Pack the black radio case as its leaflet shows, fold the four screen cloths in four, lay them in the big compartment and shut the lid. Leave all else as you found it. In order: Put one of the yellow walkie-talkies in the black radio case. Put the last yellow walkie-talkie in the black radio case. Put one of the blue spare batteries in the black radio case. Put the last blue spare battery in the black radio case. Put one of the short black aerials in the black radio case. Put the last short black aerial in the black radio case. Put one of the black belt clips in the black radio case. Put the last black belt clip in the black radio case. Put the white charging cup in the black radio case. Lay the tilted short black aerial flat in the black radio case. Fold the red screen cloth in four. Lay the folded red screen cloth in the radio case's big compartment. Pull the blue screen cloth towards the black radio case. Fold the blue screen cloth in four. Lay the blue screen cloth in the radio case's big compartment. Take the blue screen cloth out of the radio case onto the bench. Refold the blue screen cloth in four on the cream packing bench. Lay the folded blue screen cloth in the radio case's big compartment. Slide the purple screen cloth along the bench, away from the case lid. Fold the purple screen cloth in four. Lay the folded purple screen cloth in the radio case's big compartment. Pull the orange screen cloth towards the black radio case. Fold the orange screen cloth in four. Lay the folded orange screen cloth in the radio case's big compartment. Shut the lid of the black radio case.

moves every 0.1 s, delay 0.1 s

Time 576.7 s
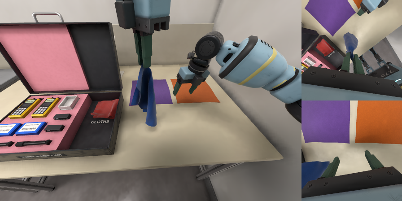C545 R537578340484598509594513532078e604544286 L495532314503600501568499427011e426499283 E500545

R496490493504494504496 L495496503500482499500e496493495
R496490492504494504500 L495497504500482499497
R495490492503493504500 L495497504500482498500
R494490492503494503500 L495498503499483498500
R496494495502496502500 L497499502499490499497
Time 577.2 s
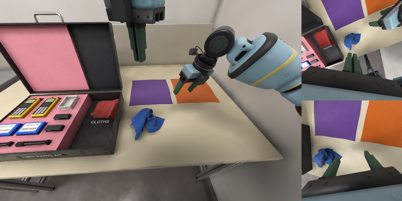C545 R535573336475596513588517544074e608544284 L492530316504600502589497454004e424497281 E500545

L499500501500497500500
R500500500500500500497
R500500501500500500497
L500500500500500500500
R500500500
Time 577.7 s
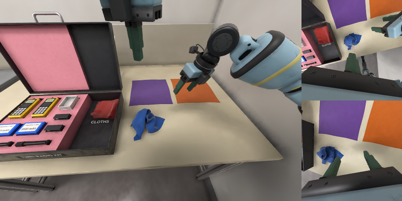C545 R534572335473595514587518546071e608544283 L492530316505600502591497459000e424497281 E500545

R500500500 L500500500500500500510
R498502499 L497501499500502499506
R496504497499501499494 L492503498501505497509
R493506494497502497500 L487506496502509495500
R490508492496502496497 L483507495502512494514
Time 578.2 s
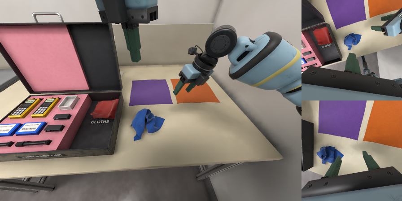C545 R533573333475596512588517545065e607544284 L489531315509600503588494453008e417499281 E500545

R489510491496502496500 L480508495503514493500
R488510491496502497496 L480509494503514492506
R488510491496502497500 L479509494503514492500
R488511490496502496496 L479508493502515492506
R489511490496502496500 L480509493503515492500e468517490
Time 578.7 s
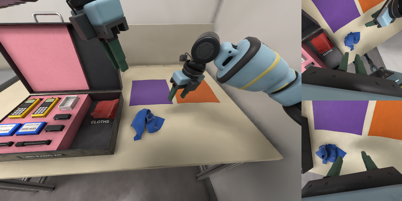C545 R527579328483598506591514540054e601545288 L478535312524597504570485430026e399509279 E500545

R488510491497502497496 L481511494504514492505
R489511491497502497500 L483512495504513492500
R489511491497502496500 L485513495505513491504
R489512492497502497500 L486514495506512490500
R489513492498501497497 L486514495507512490505
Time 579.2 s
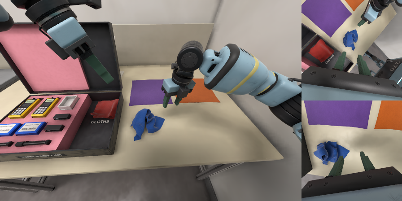C545 R520585324489599501593510536050e595547290 L469542309541591504548483414035e383520272 E500545

R491514493498501497500 L487514496507512490500
R491514493 L487515496507512490505
R491514494499501498500 L486515495507512490500
R491514494500500498497e491502503 L486515495507511490500
R492515495500500498500 L487516495507510490500
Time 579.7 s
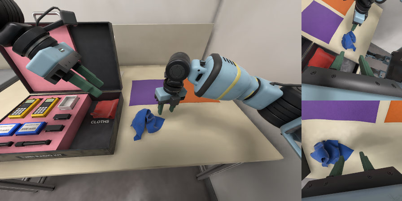C545 R516592320494600499594506535044e590550292 L462550306559581505525488404045e370533262 E500545

R494515496 L487518496508510489504
R496516497499501499500 L487518497508509489500
R496514497 L488516497507507489500
R497511498500500499500 L491513497505505491500
R498509499 L493510498504504494500
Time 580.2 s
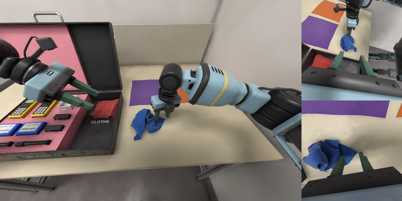C545 R513600318496600498594504534044e588553292 L455559304574567505509498400049e362543249 E500545

L496505499503502497500
R500502500 L498502500
hold
hold
hold
R500503500
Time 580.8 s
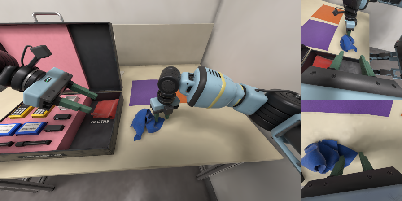C545 R513602318496600498594504534044e587554292 L454560304576565506507500400049e361544246 E500545

R500506500
R500508500
R500507500
R500506500
R500505500
